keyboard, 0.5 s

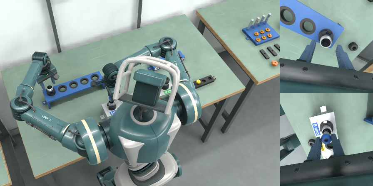R -69 1333 889, 0 100 0, -45 0 89, 25. L -405 1355 968, 0 100 0, -75 0 -66, 50. Base. Camera 2307, 5 82 57, 100 -6 0

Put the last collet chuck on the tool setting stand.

R> d1 f15 w1 x9 L> d1 f29 w1
